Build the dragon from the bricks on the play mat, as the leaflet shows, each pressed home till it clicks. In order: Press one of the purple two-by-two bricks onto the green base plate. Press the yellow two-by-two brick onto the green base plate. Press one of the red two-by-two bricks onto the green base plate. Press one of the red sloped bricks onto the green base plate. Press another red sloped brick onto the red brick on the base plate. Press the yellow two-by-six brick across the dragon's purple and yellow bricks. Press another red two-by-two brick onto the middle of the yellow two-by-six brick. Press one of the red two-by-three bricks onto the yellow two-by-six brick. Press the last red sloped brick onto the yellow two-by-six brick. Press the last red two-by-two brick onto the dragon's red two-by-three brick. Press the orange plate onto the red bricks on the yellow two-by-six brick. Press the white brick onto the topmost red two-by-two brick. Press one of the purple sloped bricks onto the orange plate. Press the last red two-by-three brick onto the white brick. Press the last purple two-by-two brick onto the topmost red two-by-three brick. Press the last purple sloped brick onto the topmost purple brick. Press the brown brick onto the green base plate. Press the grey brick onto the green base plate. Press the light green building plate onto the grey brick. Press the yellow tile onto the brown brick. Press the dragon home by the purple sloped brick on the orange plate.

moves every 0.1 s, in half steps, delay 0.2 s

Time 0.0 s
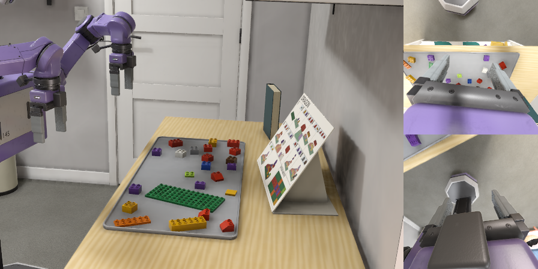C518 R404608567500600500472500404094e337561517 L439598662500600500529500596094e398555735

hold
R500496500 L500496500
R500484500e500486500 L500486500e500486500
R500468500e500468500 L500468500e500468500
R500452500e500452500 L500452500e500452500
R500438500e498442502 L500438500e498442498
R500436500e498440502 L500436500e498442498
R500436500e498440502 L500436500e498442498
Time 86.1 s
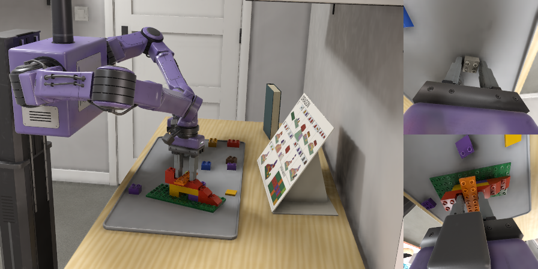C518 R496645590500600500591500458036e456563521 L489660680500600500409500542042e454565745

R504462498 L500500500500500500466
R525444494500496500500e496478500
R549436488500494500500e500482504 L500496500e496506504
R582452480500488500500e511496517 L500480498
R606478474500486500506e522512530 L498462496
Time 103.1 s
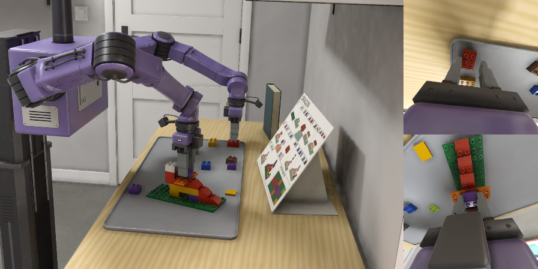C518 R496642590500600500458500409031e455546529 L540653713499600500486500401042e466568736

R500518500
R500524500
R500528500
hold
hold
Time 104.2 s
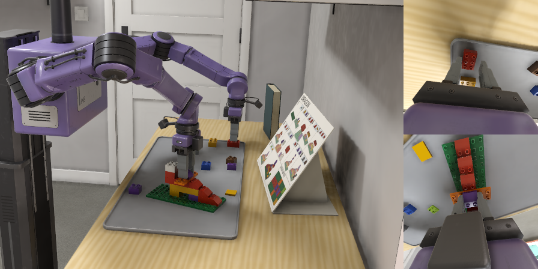C518 R496643590500600500458500409031e456546529 L541655714500600500486500401042e467568736

L502522500500500498500
L502512500
R500496500e498504494 L500506500500498498460
R500480500 L500500500500500500460
R500460502 L500498500500500500466
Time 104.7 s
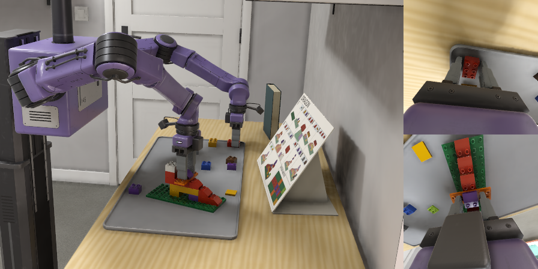C518 R496643590500600500458500409042e456546530 L542660714500600500486500401042e468571734

R495436510500498498500
R484420521498494496500e478456500 L500496500
R453426534497490492500e476450504 L498482500
R423448540495486490500e475450508 L496462496500502500500
R399488538495484488500e481458511 L491436481500504500500
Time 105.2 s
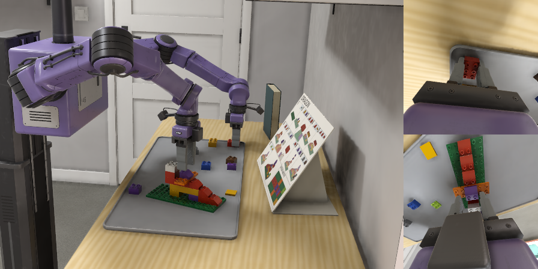C518 R495635591501600500459500409042e453542529 L542660714500600500486500401031e468571734

R389524531495482488500e492470519 L481418462500506500500
R390554521495482488500e504484526 L469414437500508500500
R397572512495482488500e515494535 L459418416500508500500
R407582505497482486500e523504540 L452432400500508502500
R416584501497484488500e530514547 L447442389500508502500
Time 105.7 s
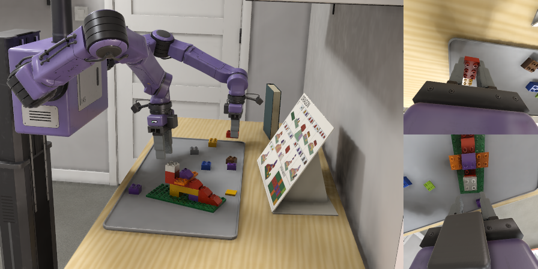C518 R477632598510599497469500405042e450534532 L540648709501600500483500401031e465566737

R428576498499486490500e533522545 L443452383500508502500
R442564497499488492500e531526541 L441460379500508502500
R458548497 L441466379500508502500
R472534498 L442472377500508500500
R484518499 L442476377498508500500
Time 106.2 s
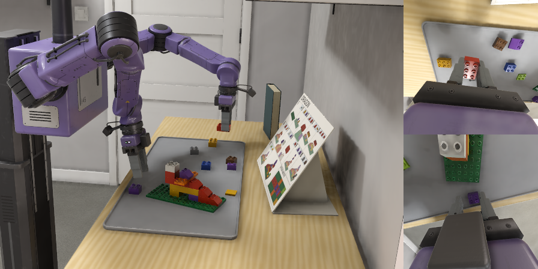C518 R460648599519598496479500402042e456537541 L529636687500600500478500403031e465560736

R492508499 L440478375498506500500
L440480375498506502500
L440484377500508502500
L440486377500508500500
L440488377500508500500
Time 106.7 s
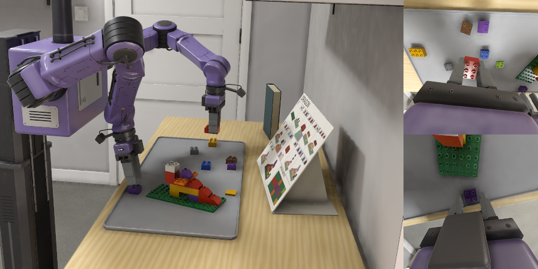C518 R457653599520598496481500402042e458539543 L519631665501600500473500404031e471556729

L440490375498508500500
L440492375498508500500
L440494375498508500500
L440496375500508500500
L440498375500508500500
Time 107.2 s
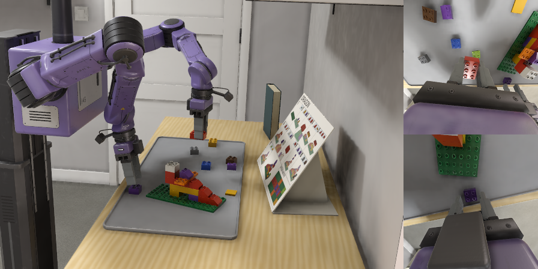C518 R457653599520598496481500402042e458539543 L505628637500600500467500405031e479553714

L440500375498508500500
L441504381498508500500
L445508387498506500500
L453514404498506500500
L462518421498508500500
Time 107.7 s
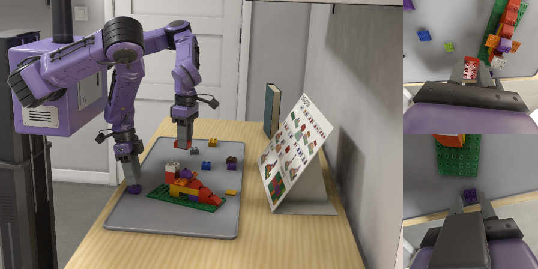C518 R457653599520598496481500402042e458539543 L494628614500600501463501407031e485553692

L474522446
L485520467
L493516483500502500500
L496508494500502500500
hold
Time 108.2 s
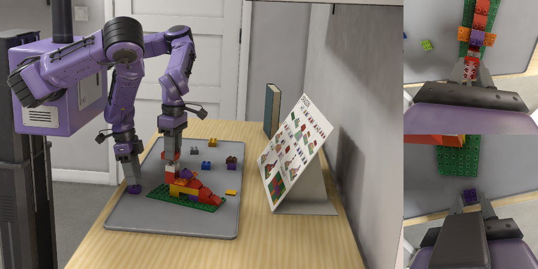C518 R457653598520598496481500402042e458539543 L486631596500600500458500409031e486556677

hold
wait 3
L504502500
L504504498
L504506498
L502508498
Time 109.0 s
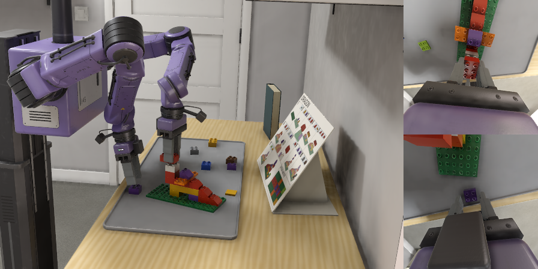C518 R457653599520598496481500402042e458539543 L485633595500600500457500410031e486556676

L502506500
L504506502
L502510502
L500516500
L500522500
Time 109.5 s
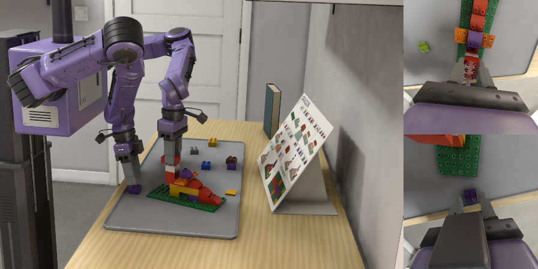C518 R457653599520598496481500402042e458539543 L486634595500600500457500410031e486557676

L500526500
L500524500
hold
hold
R502512500 L500516500
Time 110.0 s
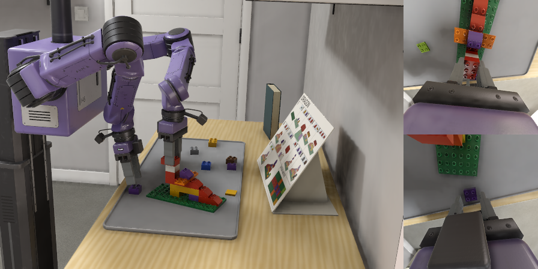C518 R456653599520598496481500402042e458539543 L486635595501600500457500409031e486558676

R502522500 L500508500
R502534502 L500504500
R502536500 L500504500502500502511
R500530500 L500502500
R500522500
